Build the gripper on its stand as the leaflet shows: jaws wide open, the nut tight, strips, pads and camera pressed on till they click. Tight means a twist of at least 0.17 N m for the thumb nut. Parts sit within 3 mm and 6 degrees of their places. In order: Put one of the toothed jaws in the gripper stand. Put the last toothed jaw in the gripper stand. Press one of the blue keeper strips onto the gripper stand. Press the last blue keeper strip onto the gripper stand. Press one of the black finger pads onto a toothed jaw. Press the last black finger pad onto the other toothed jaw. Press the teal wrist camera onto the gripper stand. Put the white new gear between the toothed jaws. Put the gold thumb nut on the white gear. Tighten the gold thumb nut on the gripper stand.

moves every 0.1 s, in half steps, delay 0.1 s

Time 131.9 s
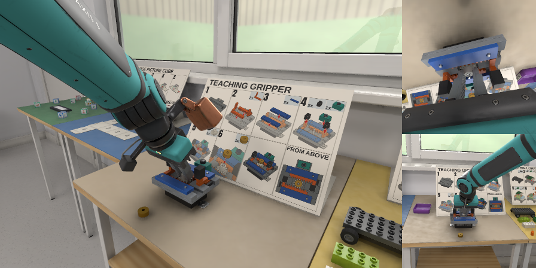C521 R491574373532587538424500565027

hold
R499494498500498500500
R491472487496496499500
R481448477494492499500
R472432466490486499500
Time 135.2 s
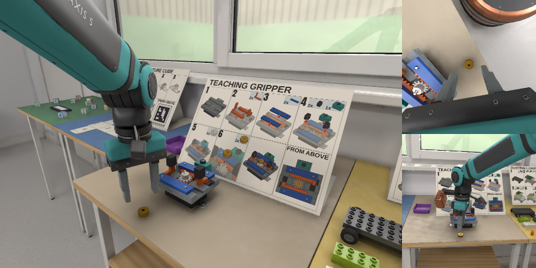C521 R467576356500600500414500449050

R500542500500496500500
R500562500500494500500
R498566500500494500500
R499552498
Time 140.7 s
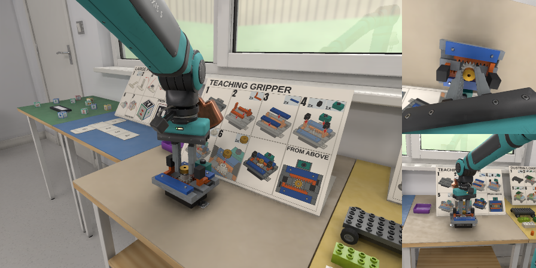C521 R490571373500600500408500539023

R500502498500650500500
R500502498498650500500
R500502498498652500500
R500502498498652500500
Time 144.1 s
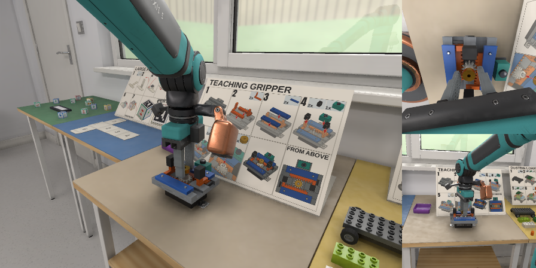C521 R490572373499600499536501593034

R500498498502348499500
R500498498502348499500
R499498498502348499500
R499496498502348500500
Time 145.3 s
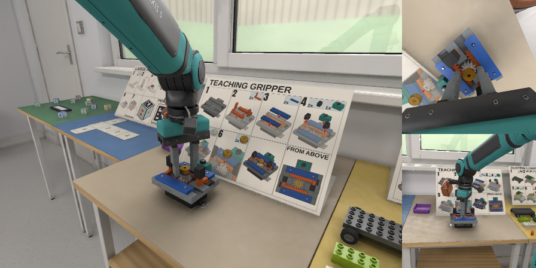C521 R490571373500600500414500449034

R499496498500348500500
R500498498500348500500
R500498500500348502500
R500498500500348502500
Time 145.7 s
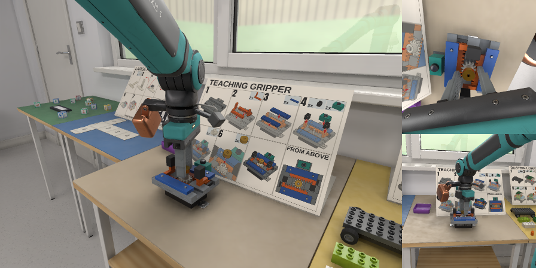C521 R490571373500600500479500402034

R500496500500348500500
R500496498500348500500
R500496498500356500500
R499498498500394500500
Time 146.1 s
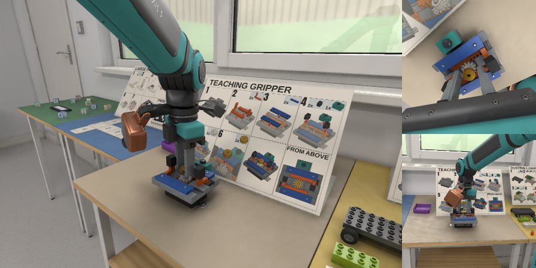C521 R490571373500600500557500418034

R498498500500438500500
hold
hold
R500498498
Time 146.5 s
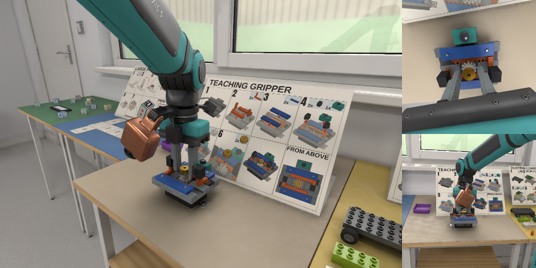C521 R490571373500600500583500444034

hold
R500498498500500500466
hold
hold
hold
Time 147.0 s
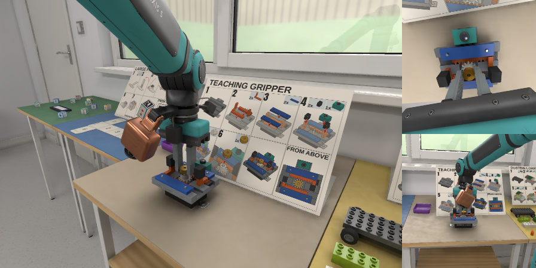C521 R490571373500600500583500444024

R500498498500508500500
R500498498500546500500
R500498498500590500500
R500498498500628500500
R500498498500646500500
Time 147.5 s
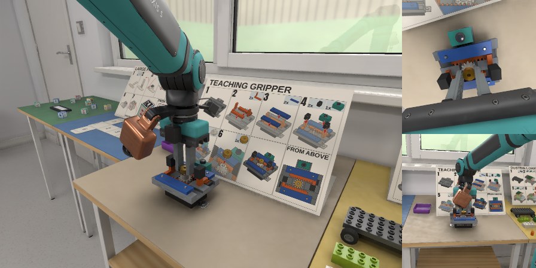C521 R490571373500600500572500430023

R500498498500652500500
R500498498500652500500
R500498498500652500500
R500498498500652500500
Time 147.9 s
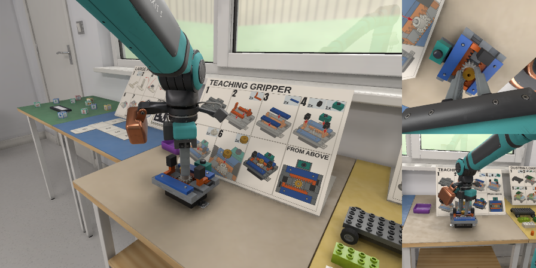C521 R490571373500600500501500400023

R500498498500654500500
R500498498498654500500
R500498498498654500500
R500498498500652500500
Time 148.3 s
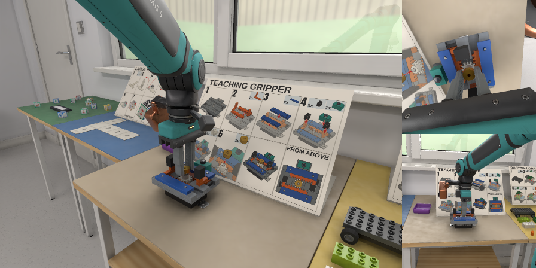C521 R490571373500600500427500431023

R500498498500652500500
R500498498500652500500
R500498498500652500500
R500498498500652500500
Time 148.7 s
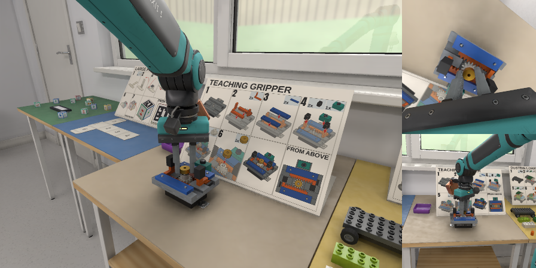C521 R490571373500600500400500507023

R500498498500652500500
R500498498500652500500
R500498498500652500500
R500498498500652500500
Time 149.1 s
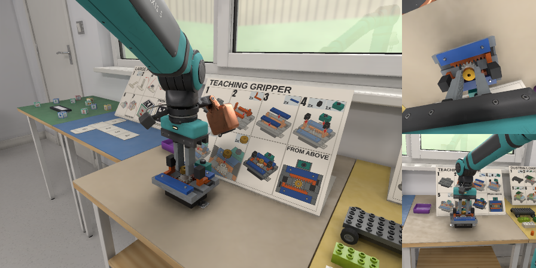C521 R490571373500600500437500578023

R500498498500652500500
R500498498500652500500
R500498498500652500500
R500498498500652500500
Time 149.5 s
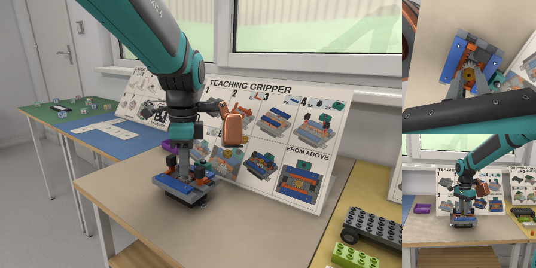C521 R490571373500600500514500599023

R500498498500652502500
R500500498500652502500
R500500498500652500500
R500500498500646500500
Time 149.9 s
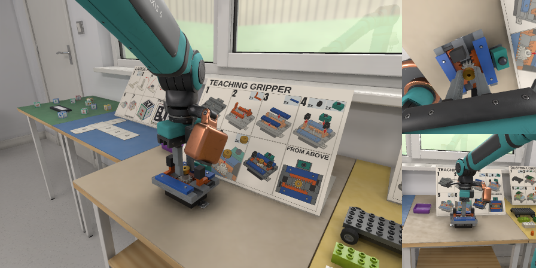C521 R490571373500600500582500557023

R500500498500608500500
hold
hold
hold
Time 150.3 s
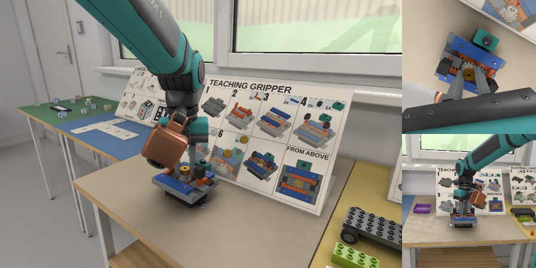C521 R490571373500600500600500496023

R500498498500502502500
hold
hold
hold
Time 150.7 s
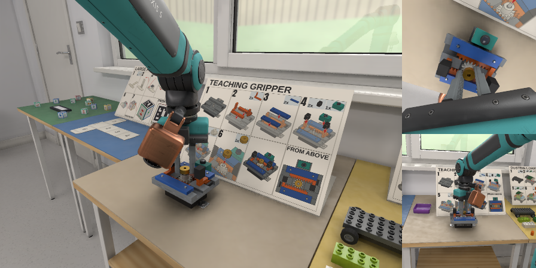C521 R490571373500600500600500492023

R500498498500498500514
R500498498500498500511
hold
hold
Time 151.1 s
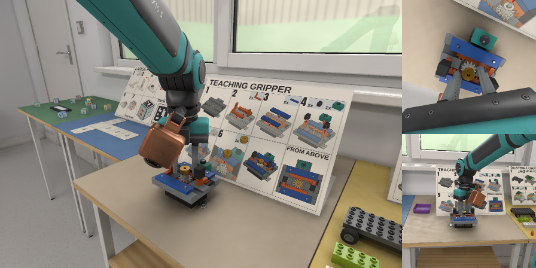C521 R490571373500600500600500492034

R499498498500492500500
R499498498500454500500
R499498498500410500500
R498498500500374500500
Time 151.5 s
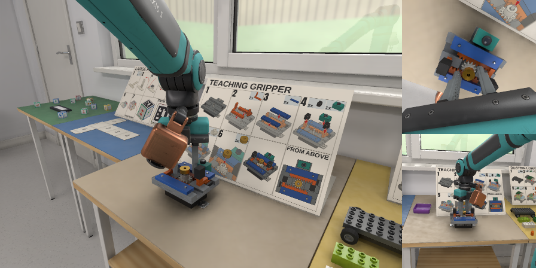C521 R490571373500600500600500503034

R500498500500356500500
R500498500500350500500
R500498498500348500500
R499498498502348500500
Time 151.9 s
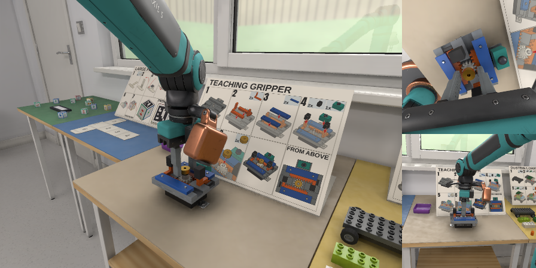C521 R490571373500600500570501571034

R499498498502348500500
R499498498502348500500
R500498498502348499500
R500498500502348499500
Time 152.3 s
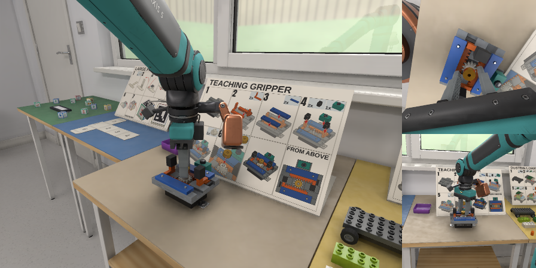C521 R490571373499600500496500600034

R500498500502348500500
R499498498500348500500
R499498498500348500500
R499498498502348500500
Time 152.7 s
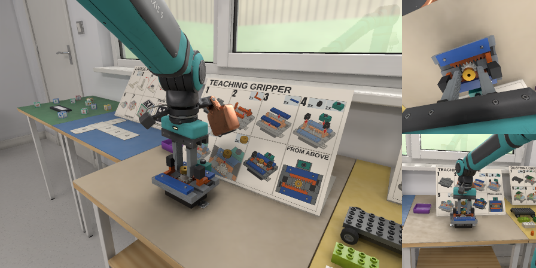C521 R490572373500600500424500565034

R500498498502348500500
R500498498502348500500
R500498498502348500500
R500498498500348500500
